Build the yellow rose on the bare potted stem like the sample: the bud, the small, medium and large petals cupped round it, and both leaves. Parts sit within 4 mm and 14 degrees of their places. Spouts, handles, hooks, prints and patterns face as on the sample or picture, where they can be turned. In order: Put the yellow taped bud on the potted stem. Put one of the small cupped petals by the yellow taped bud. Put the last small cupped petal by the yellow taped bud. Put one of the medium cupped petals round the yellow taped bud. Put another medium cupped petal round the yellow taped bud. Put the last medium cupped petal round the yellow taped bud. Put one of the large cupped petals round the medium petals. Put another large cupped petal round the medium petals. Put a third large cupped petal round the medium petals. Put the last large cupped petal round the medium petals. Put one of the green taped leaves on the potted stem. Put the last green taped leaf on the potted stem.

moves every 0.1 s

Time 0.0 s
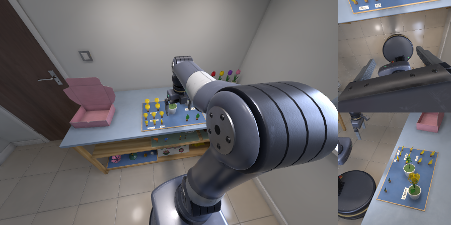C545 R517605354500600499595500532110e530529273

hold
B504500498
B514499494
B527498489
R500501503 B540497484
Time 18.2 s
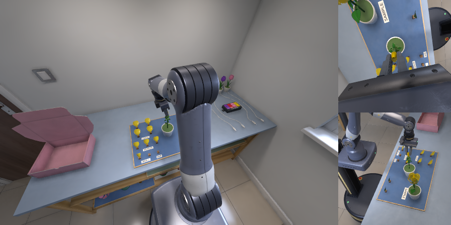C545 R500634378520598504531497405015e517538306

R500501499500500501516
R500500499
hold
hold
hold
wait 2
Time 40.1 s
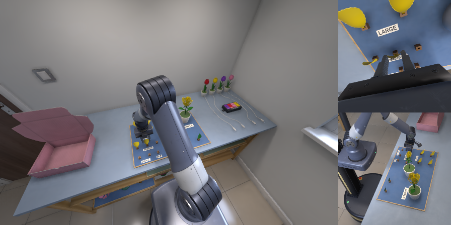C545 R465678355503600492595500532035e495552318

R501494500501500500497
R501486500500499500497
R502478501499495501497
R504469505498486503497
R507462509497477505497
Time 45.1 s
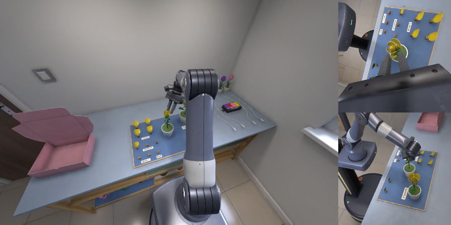C545 R504634382467585460426503567021e528549328

R501501498500500500497
R501501499
hold
R500501499500500499497
hold
hold
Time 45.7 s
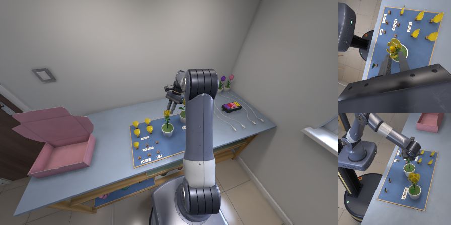C545 R504634382467585460426503567021e528550328

R501500499500500500520
hold
hold
hold
hold
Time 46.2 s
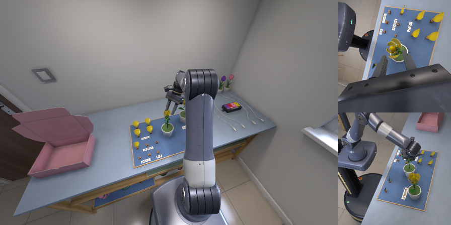C545 R504634382467585460426503567041e528550328

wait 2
R501497500
R502495501
R504489504
R503482506500503499504
R494475503499510494500
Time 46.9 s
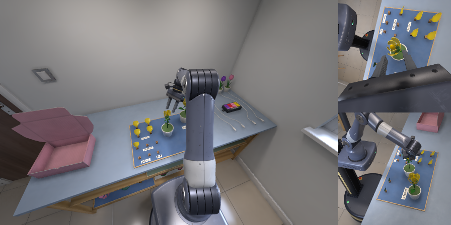C545 R505630383467586460427504568045e528549327

R482473498497517489500
R470482490496524485500
R463495484497529483500
R460507479498531483500
R461516478498531483500
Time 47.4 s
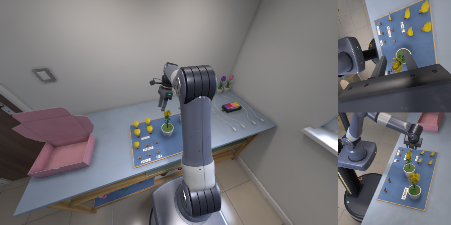C545 R489624378476592469468523592045e521543318

R462524477499531484500
R464528476500531485500
R465532476500531487500
R466534477501531488500
R469536477502531488500
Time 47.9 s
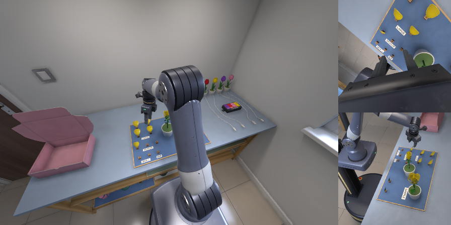C545 R469640366488597479530523592045e510542312

R470536477502532488500
R471537478502532490500
R472537479503532491500
R475537480504533491500
R478536482504531492500
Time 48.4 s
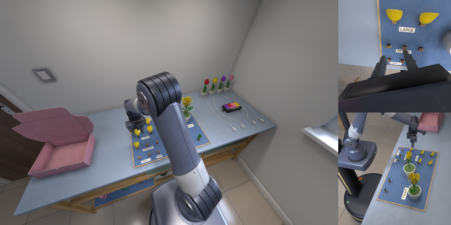C545 R454661354499599489581507559045e496547312

R484533486503526495500
R489530490502520497500
R495524494501512498500
R500518497
R501510499
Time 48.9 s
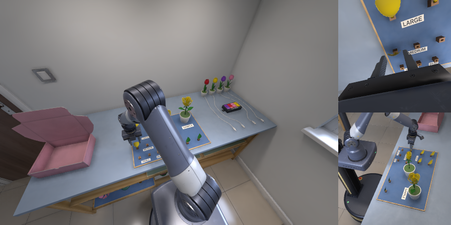C545 R448676349503600492595499532045e487554314

R501504500
hold
hold
hold
R502500499500500500497
R502500499500500500497
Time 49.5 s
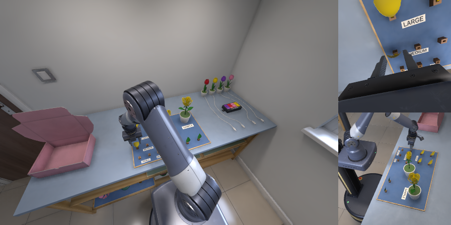C545 R449678349503600492595499532044e486554315

R501500499500500500497
R501499499500500500497
R501499499500500500497
R501499499500500500497
R501499500500500500497
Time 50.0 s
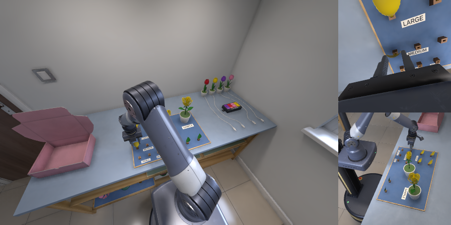C545 R449678349503600492595499532037e486554315

R501499500500500500497
R501497499
R501494500500500501497
R502485500500500501497
R505476501501500500497
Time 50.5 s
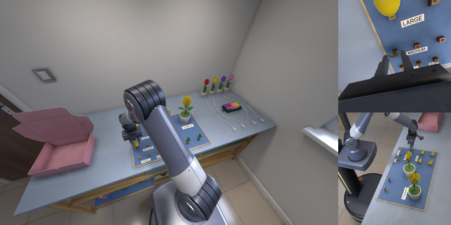C545 R449674349503600492595500532033e488553314

R515465505504500501497
R528458509507500502497
R538455510510500504497
R544455509512499504497
R547455508513499504497
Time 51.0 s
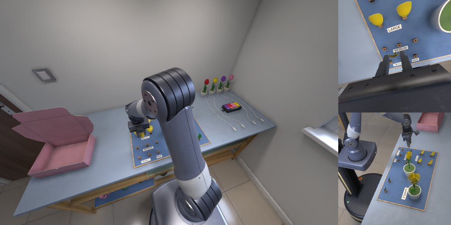C545 R464653353498600507594500533029e506538300

R548455508514500505497
R550455509515500505497
R549458510516500504497
R550463514516499504497
R549470519515499505497
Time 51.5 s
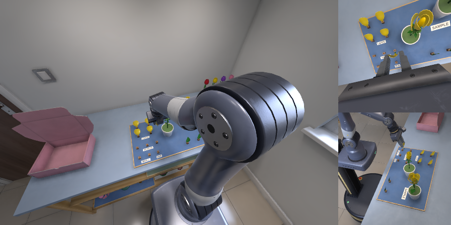C545 R490630359488593534594500534027e529530275

R541483524513500504497
R532496526510500502497
R519506522506500501497
R507511515503500500497
R500510509501500500497
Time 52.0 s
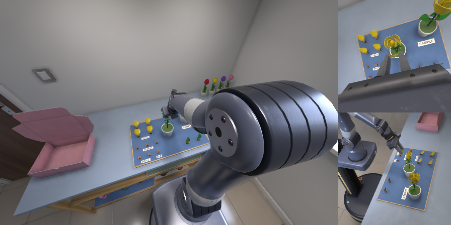C545 R504628370483586548594499534024e530529274

R499505504500500500497
R500501501500500500497
R500500500500500500497
R500500500500500500497
R500500500500500500497
R501500500500500500497
R501500500500500500497
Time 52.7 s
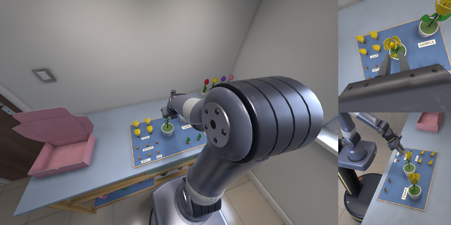C545 R504629371483586548594499534023e530530276

R500500500500501500497
R500501500499502500497
R500503501499502500497
R500504502499501500497
R500504502500501500497
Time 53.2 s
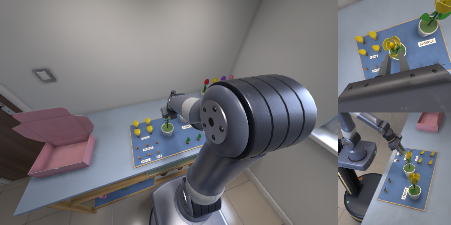C545 R504630372484587548595499532022e529530277

R500504502500501500497
R500504502500500500497
R500505503500500500497
R499505503500500500497
R499505503500500500497
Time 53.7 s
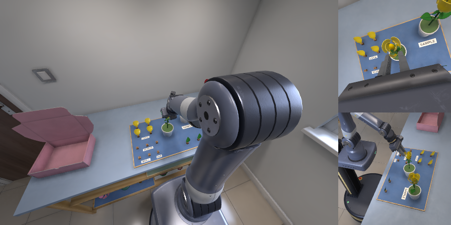C545 R503633373485587548595499532022e528530280

R500505503500500500497
R500505502500500500497
R500504501500500500497
R501502500499500500497
R501501500499500500497
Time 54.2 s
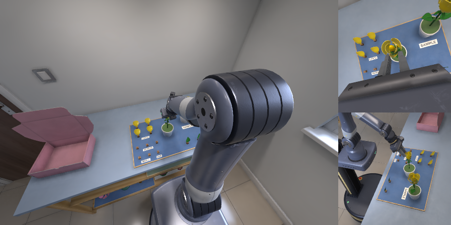C545 R503634374485586548595499532021e528530282

hold
R501501500500500499497
R501501500500500499497
hold
hold
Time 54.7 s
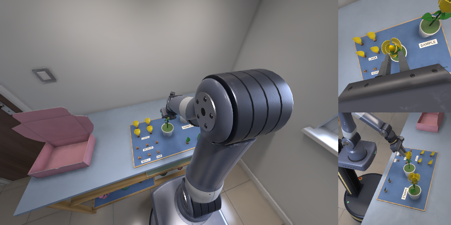C545 R503634374485587548595499532021e528530282

R501501499500500500520
R501500499
hold
hold
hold
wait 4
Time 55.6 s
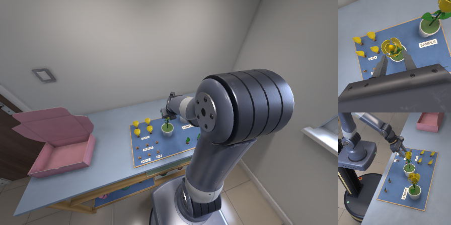C545 R503634374485587548595499532041e528530282

R500501501
hold
hold
hold
R501498499
R501495497
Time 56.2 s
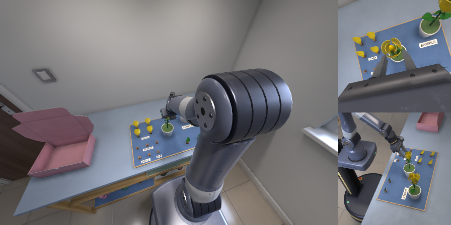C545 R503634374485587548595499532041e528530282

R501489493499500500500
R498484489498500500512
R486481485493500498500
R472484484487500496500
R460498491480500493500
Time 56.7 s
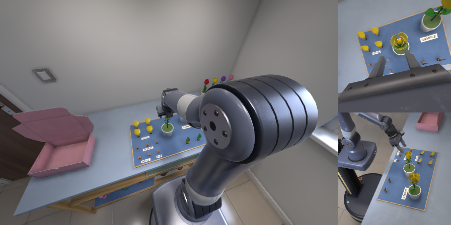C545 R497626368488591539595499532053e529530277

R455516500476500492500
R456533509474500492500
R463543515475500493500
R470549519476500493500
R476550520478500493500
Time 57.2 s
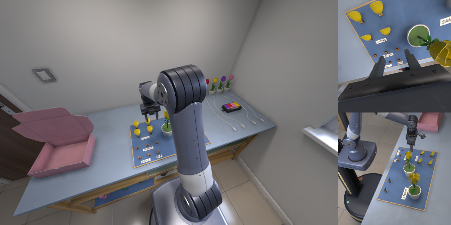C545 R476644373503600494595499532053e509542312

R481551521480500494500
R485550520482500495500
R489545515485500496500
R493538511489500496500
R497528505494500498500
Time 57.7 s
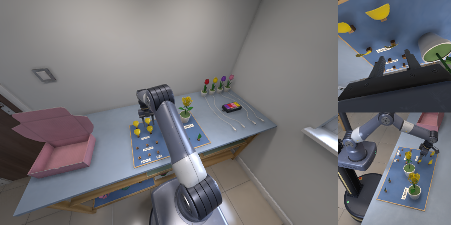C545 R468669382513592463595499532053e495572339

R499521501
R500512500500500500500
R501506500
R501502500
hold
